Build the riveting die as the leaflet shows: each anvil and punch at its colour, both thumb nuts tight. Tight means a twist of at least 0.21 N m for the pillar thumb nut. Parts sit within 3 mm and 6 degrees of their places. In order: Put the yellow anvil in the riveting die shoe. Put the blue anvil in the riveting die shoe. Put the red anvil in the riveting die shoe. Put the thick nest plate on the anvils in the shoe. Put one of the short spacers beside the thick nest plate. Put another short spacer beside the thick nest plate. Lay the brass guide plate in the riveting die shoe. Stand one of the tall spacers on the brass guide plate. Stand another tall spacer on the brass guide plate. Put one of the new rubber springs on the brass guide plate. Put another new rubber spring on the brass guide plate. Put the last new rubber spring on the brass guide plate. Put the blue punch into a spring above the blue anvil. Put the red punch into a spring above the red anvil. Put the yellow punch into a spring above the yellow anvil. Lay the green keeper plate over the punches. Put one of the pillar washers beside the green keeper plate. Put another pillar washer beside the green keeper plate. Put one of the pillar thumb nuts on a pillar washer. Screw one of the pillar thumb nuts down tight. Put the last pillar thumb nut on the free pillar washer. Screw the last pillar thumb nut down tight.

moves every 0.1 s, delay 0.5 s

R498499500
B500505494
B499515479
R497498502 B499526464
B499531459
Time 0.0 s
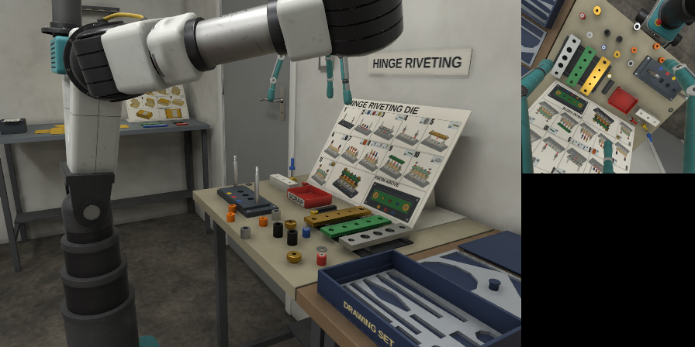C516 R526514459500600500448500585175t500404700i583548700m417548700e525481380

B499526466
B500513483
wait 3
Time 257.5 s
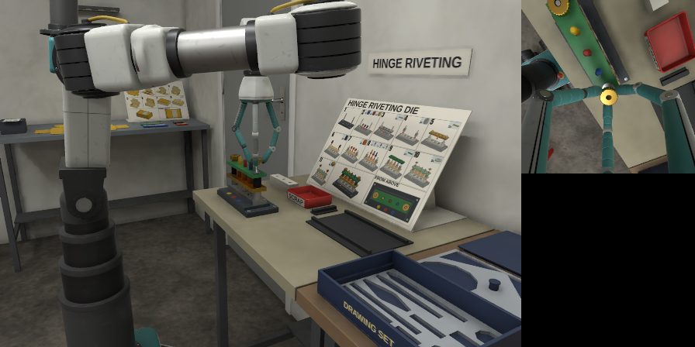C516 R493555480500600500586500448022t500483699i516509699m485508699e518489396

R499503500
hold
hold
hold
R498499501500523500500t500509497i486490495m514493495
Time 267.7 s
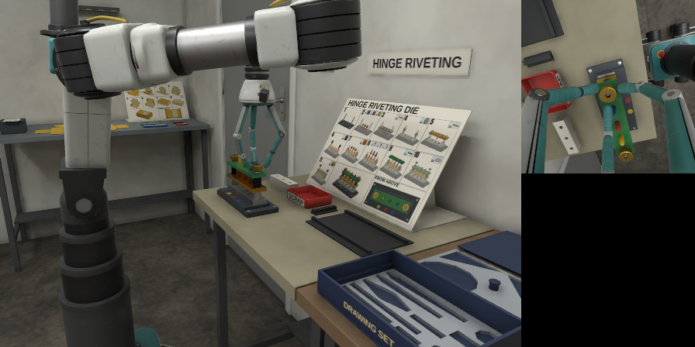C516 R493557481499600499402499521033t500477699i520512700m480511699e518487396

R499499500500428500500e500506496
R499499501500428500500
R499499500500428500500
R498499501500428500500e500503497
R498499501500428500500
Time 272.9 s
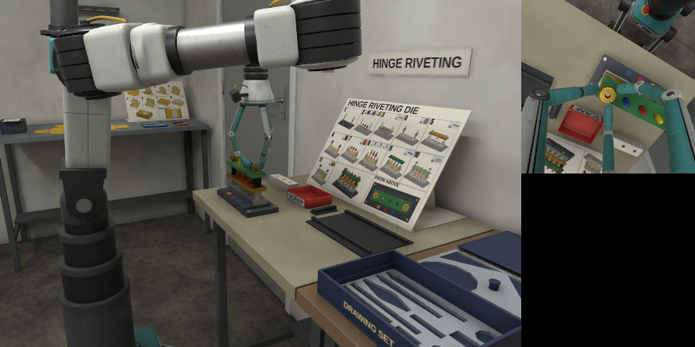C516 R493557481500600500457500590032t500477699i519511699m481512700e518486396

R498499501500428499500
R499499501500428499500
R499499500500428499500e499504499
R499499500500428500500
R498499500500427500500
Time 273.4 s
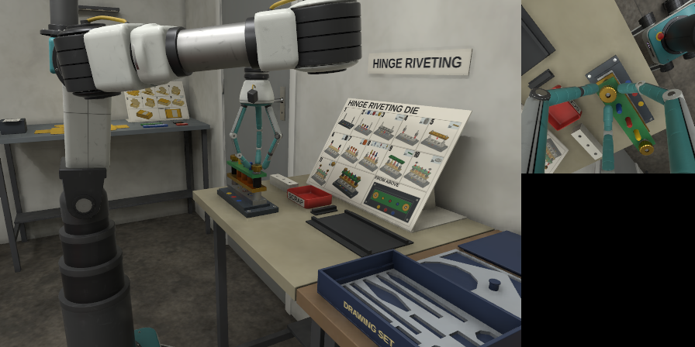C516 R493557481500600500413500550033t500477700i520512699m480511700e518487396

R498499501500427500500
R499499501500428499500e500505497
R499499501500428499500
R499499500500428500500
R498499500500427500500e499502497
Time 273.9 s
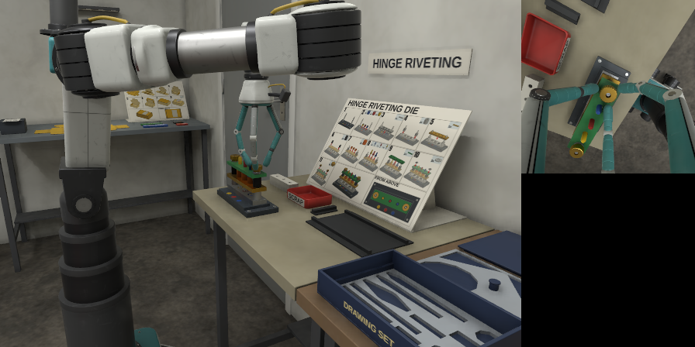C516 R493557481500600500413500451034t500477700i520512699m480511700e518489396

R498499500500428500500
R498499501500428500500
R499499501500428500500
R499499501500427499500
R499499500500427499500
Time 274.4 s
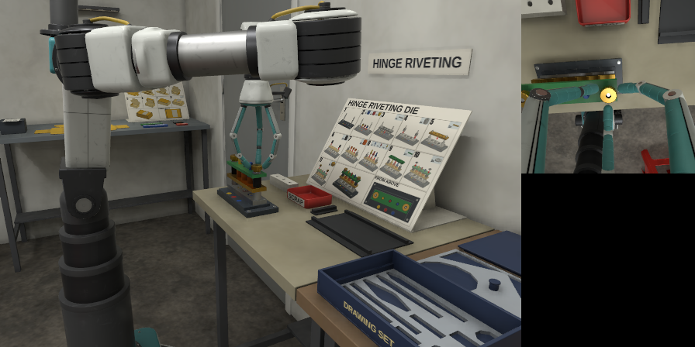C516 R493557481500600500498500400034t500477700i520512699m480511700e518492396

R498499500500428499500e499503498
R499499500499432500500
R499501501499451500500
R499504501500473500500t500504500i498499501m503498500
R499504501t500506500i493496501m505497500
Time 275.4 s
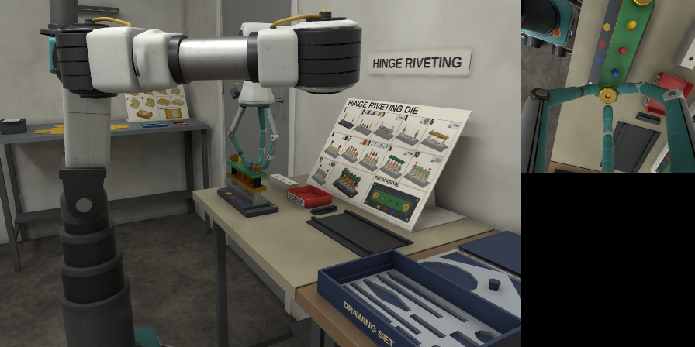C516 R493557481500600500596500527032t500478700i520512699m481511700e518495397

R498499500500571500500t500517494i479491492m519487492
R499499500500572500500i479492492m519485492
R499499500500572500500t500517494i475490490m522483490
R499499500500572500500t500515495i478492492m519485491e499496496
R498499500500572500500t500517494i475491490m522483490
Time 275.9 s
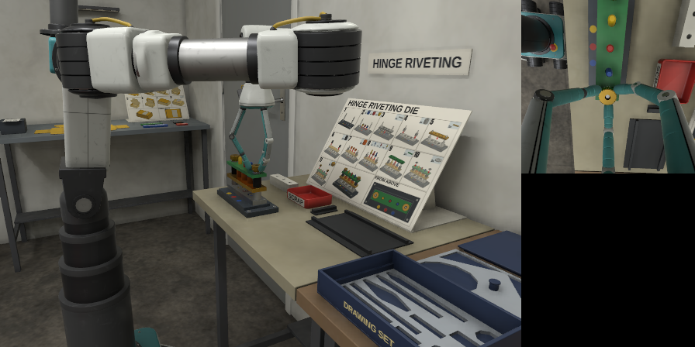C516 R494559481500600500599500490022t500482699i515507699m486509699e518495397

R498498500500573500500t500515495i478493492m519485491
R498498500500573500500m519485491
R498498501500573500500t500518494i475491490m522483490
R498499501500572500500t500520493i473489489m525481488e499496497
R498499501500572500500t500522492i470488487m528480486
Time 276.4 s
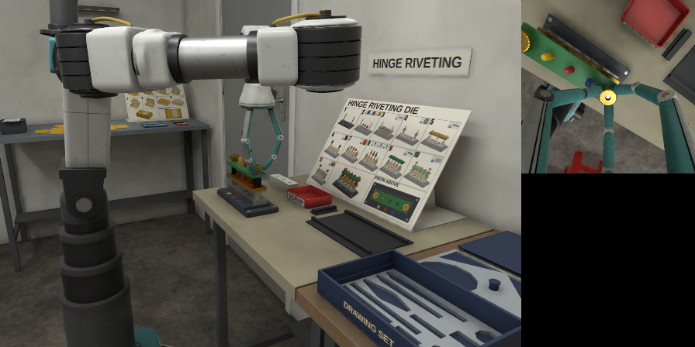C516 R494559481500600500533500406020t500484699i515507699m486510699e518493396

R498498501500572499500
R498498501500572500500
R498498501500572500500m528479486
R498498501500573500500e499496496
R498498502500573500500
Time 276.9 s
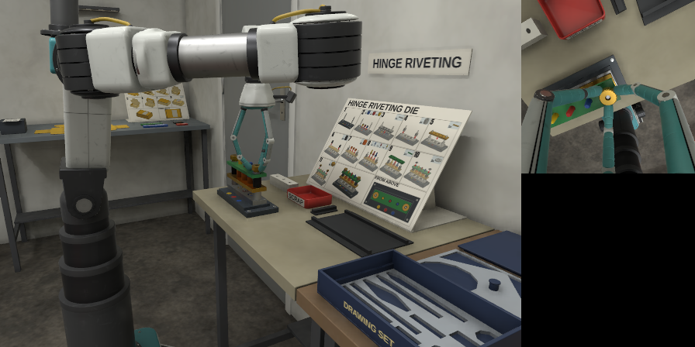C516 R494559481500600500444500417020t500484699i514507699m485509699e518492396

R498498502500573500500i470489487m527480486
R499498502500572500500
R499498502500569500500t500516494i477492491m521484490e499496495
R499498502500549500500t500506498i492497497m507494497
R499497502500527500500t500499500i501500500m499500500
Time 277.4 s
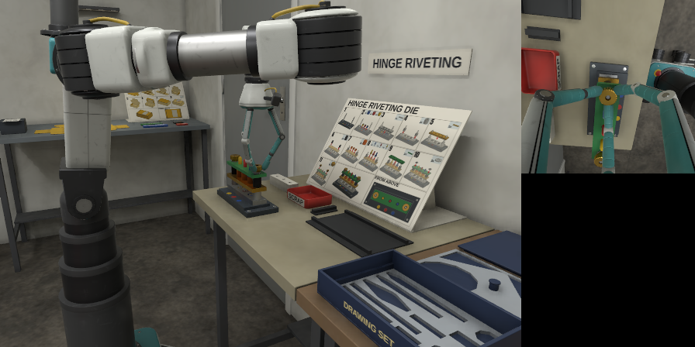C516 R493559480500600500400500506020t500484699i514507699m485509699e518491396

R499494501t500499500i501501500m499501500
R499492501t500499500i501501500m498501500
R499493501500501499500t500499500i501502500m498501500
Rt500497500i502502500m497502500
hold
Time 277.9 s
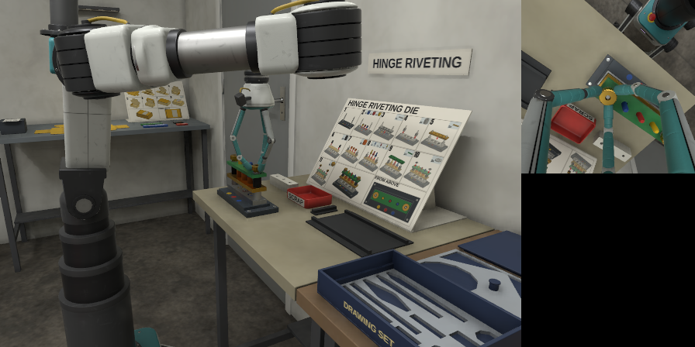C516 R493559481500600500452500588022t500483699i515507699m485509699e518489396

Ri502502500m498501500
Rt500499500
Rt500499500i501501500
R499499500500488500500
R499499500500466500500
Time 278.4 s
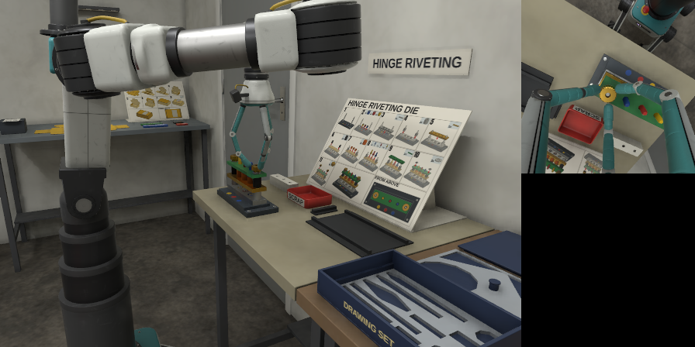C516 R493557481500600500457500590028t500480699i518509699m482511700e518488396

R499499500500446500500
R498499500500434500500e499504498
R498499500500429500500
R498499501500428500500
R499499501500428499500
R499499501500428499500e500504498
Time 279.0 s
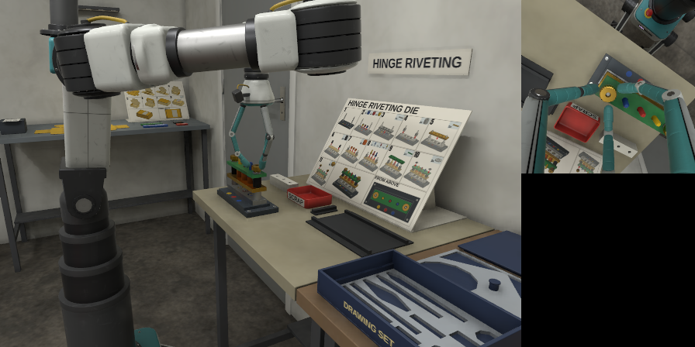C516 R494557481500600500439500579033t500477699i520511700m480512700e518489396

R498499500500428499500
R498499500500427500500
R499499500500427500500
R499499501500428500500e499504499
R499499501500428499500
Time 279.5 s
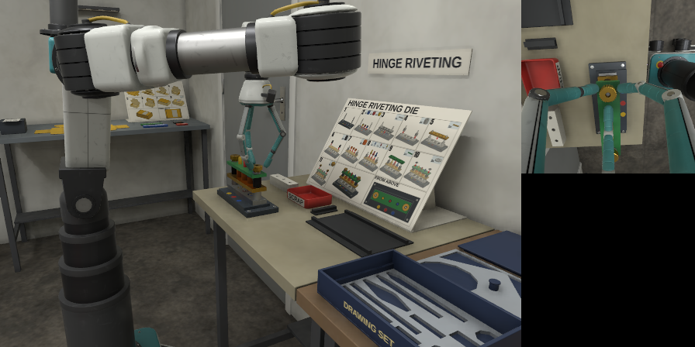C516 R493557481500600500400500501033t500477699i520511700m480512700e518490396

R498499501500428499500
R498499500500427499500
R499499500500428500500e499503498
R499499500500428500500
R499499501500428500500
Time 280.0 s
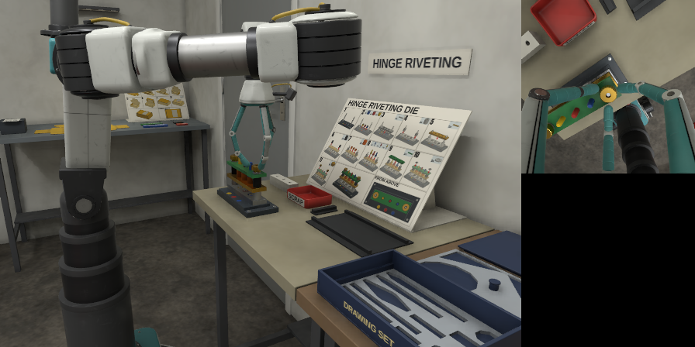C516 R494557481500600500458500409033t500477699i520511700m480512700e518492396

R499499501500427500500
R499499501500427499500
R498499500500428499500e499502498
R498499500500428500500
R498500500500440500500
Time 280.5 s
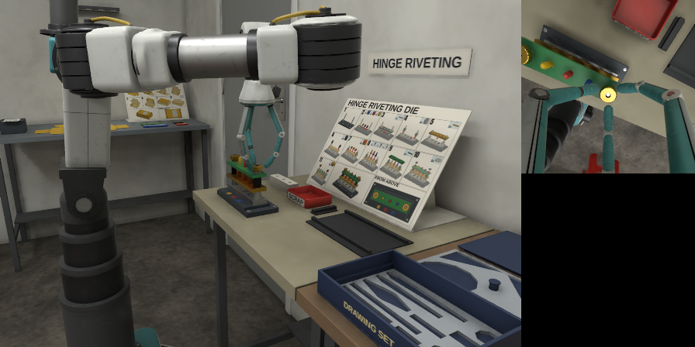C516 R493557481500600500548500412033t500477699i520511700m480512700e518493397

R499503500500462500500
R499504500t500504500i495498500m504497500
R498504500
R498502500500511500500t500504500i495498500m504497500
R499501501500534500500t500504500i500499500m504497500
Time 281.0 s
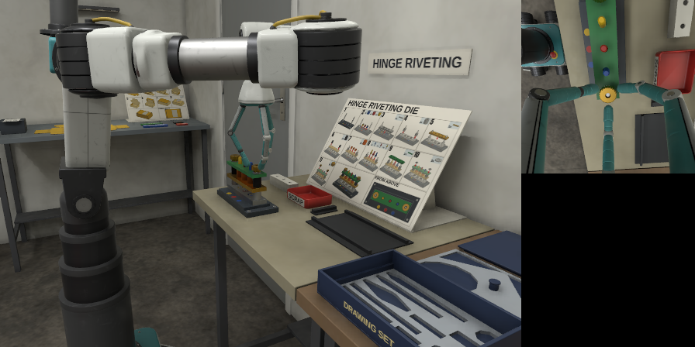C516 R493557481500600500600500497033t500477699i520511700m480512700e518495397

R499500501500555500500t500504501m500499500e499496498
R499499501500566500500t500501500i497498499m502498499
R499498501500571500500t500509496i485493495m513493495
R499499501500572500500t500518492i475487490m523487490
R499499501500572500500t500520492i474486489m525486489
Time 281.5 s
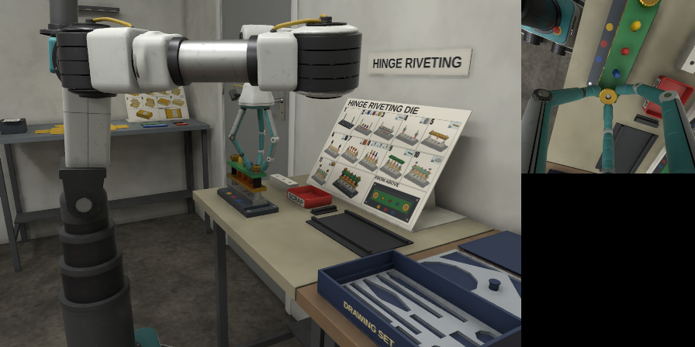C516 R493558481500600500597500523025t500481699i516510700m484510700e518496396

R499498501500572500500t500522492i472485487m527486488e499496497
R499498500500572500500t500522492i471484486m529486487
R499498500500573500500
R499498500500573500500i471483487
R499498500500573500500
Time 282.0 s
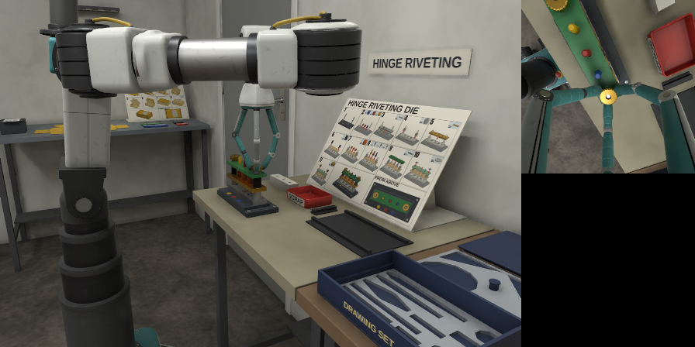C516 R493559481500600500575500434021t500483698i515508699m485508699e518495397

R499498500500572500500e499496496
R499498500500572500500
R499498500500572500500
R498498500500573500500
R498498500500573500500e499496496
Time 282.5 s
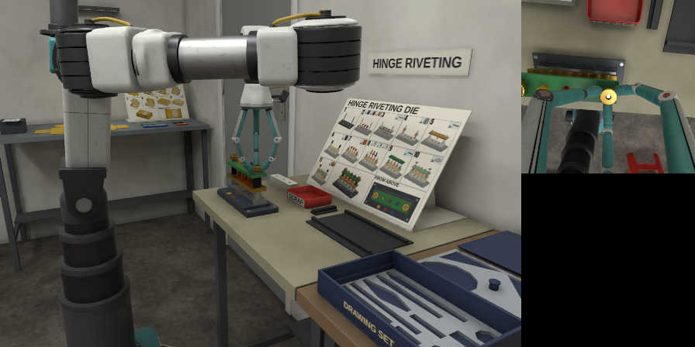C516 R493559481500600500492500400020t500484698i515509699m486508699e518494396

R498498500500572500500
R498498500500572500500m529487488
R498498500500572500500
R498498500500573500500e499495497
R498498500500573500500
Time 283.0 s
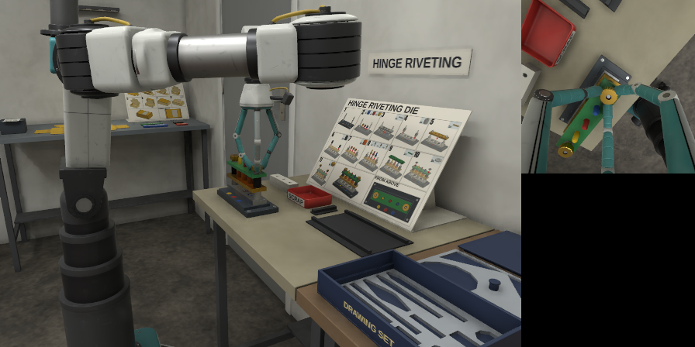C516 R493559481500600500410500456020t500484698i515508699m486508699e518493396

R498497500500560500500t500511497i485491495m515493495
R498497500500538500500t500499500i500500501m500499500
R498495500i501500500m499500500
R498493500t500499500i501501500m499501500
R498493501t500499499i501501499m499501499
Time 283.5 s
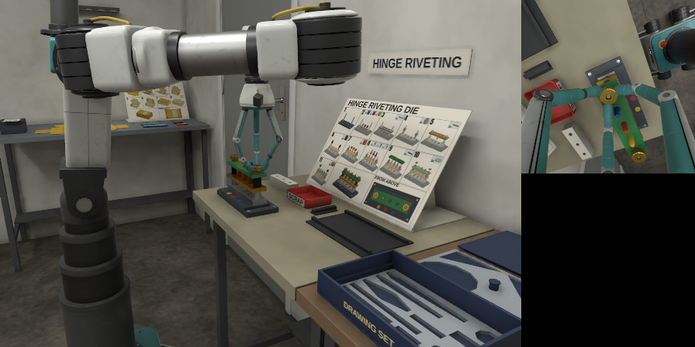C516 R494559481500600500417500555020t500484698i515508699m486508699e518491396

R498495501t500498499i502501499m499501499
Rt500497500m498501500
Rt500498501i502501500m497502500
Ri502501500
Rt500499500
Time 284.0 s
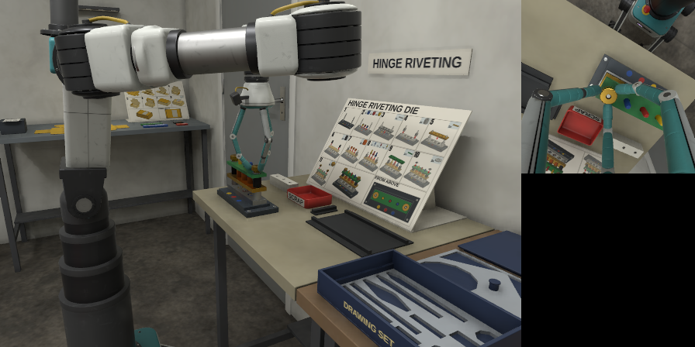C516 R493558481500600500457500590025t500481699i517509700m483509700e518490396

R499499501500496500500t500499500i501501500
R499499501500479500500t500499501
R499499500500458500500t500499501
R499499500500443500500e499503497
R499499500500436500500
R498499501500434500500
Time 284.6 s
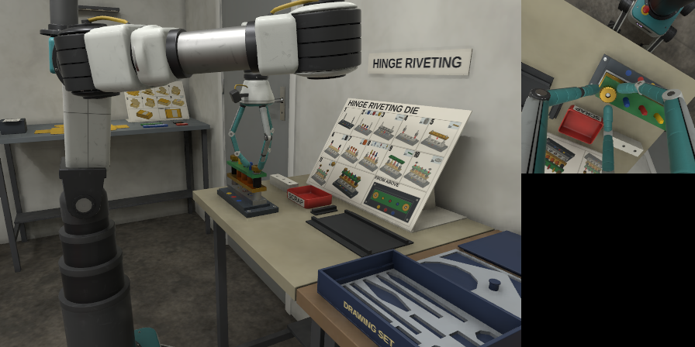C516 R493557481500600500457500590032t500478699i520511699m480511699e518489396

R498499501500433499500
R498499501500433499500
R498499500500433499500e500504496
R499499500500433500500
R499499500500433500500
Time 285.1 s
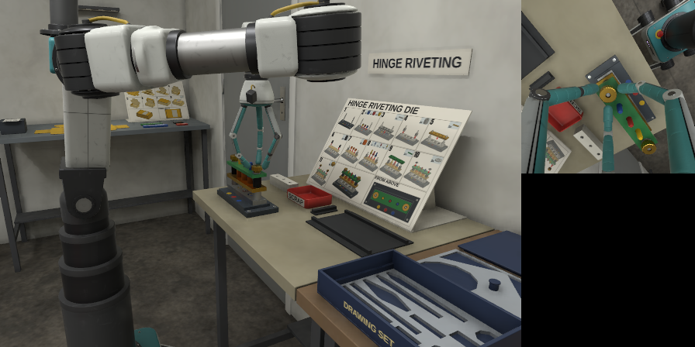C516 R493557481500600500416500554033t500477700i520511699m480511699e518490396

R499498501500433500500
R498499501500433499500e499502498
R499499501500433499500
R499499500500433499500
R499499500500433500500
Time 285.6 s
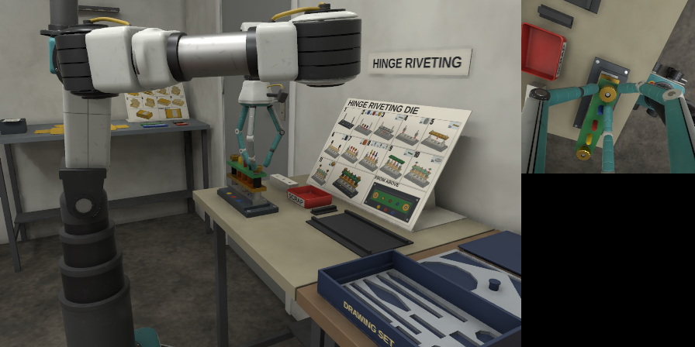C516 R493557481500600500408500462033t500477700i520511699m480511699e518492396

R499499500500433500500
R498499501500433500500e500504496
R498499501500433500500
R498499501500433500500
R499499501500436500500
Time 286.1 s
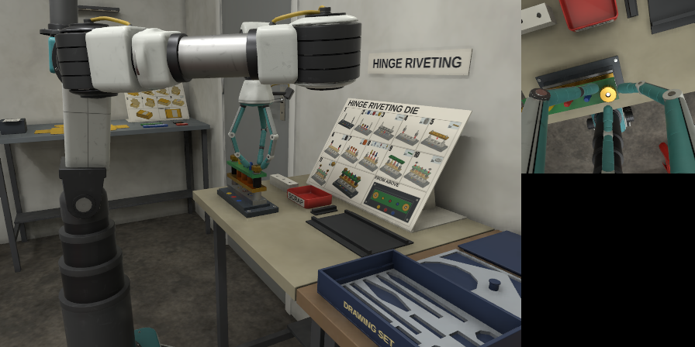C516 R493557481500600500479500402033t500477700i520511699m480511699e518493396

R499501500500454500500
R499504500t500503500i498499501m501499501
R499504500500490500500t500505500i493497501m506497501
R499503501500501500500t500505500i496498500m504498500e499499496
R499501501500521499500t500505500i495497500m505497500
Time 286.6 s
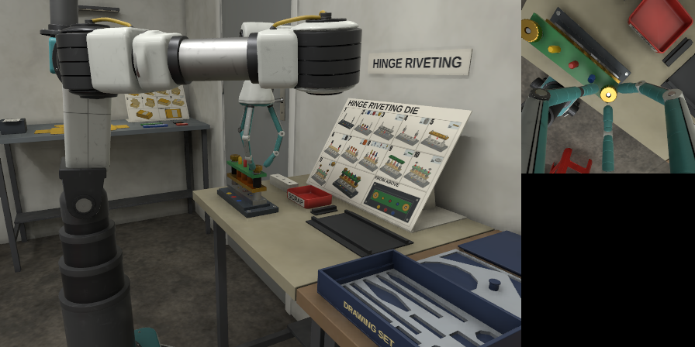C516 R493557481500600500575500434033t500477700i520511699m480511699e518495397

R499500501500543499500t500504499i494496498m505497498
R498499500500559500500t500512495i484492494m515491494
R498499500500566500500t500518493i475488490m523485490
R498499500500568500500t500520492i472487488m526483488e499497496
R498499500500568500500t500520493i471488488
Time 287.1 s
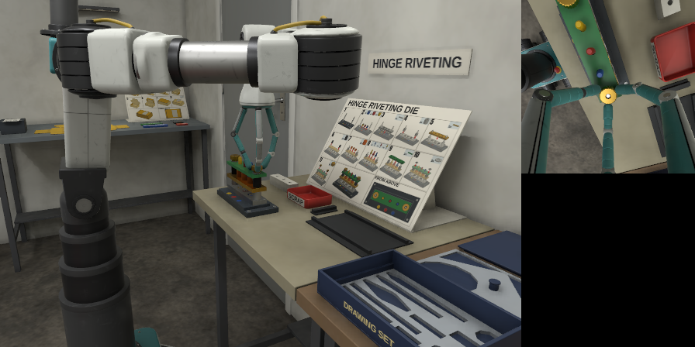C516 R493558481499600500591501459025t500481700i516510700m484509700e518496397

R498498500500568500500t500522492i469487487m527481487
R498498500500569500500t500521492i469487486
R498498500500569500500i469488486e499497497
R498498501500569500500
R498498501500569500500
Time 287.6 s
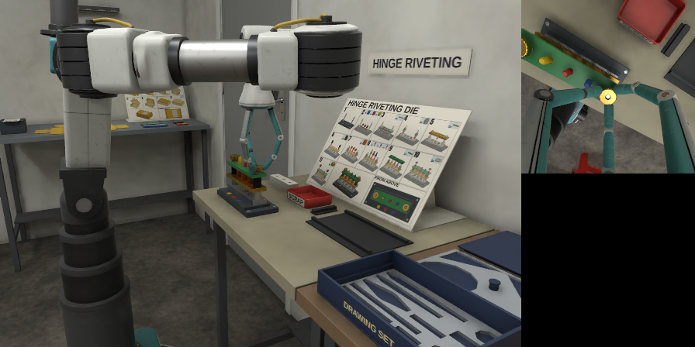C516 R494559481500600500538500407020t500483699i515507699m486509699e518495397

R498498501500569500500
R498498501500568500500i469489486m528480486e499496497
R498498501500568500500
R498498501500569500500
R498498501500569500500
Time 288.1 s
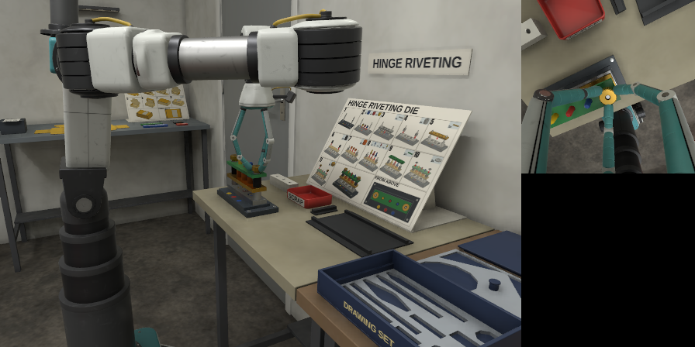C516 R494559481500600500436500423020t500484698i514507699m486509699e518494396

R498498502500569500500e499496498
R499498502500565500500t500516495i476492491m521485491
R499497502500547500500t500505499i492497498m507495498
R499497501500526500500t500499500i501500500m499500500
R499495501i501501500m499501500
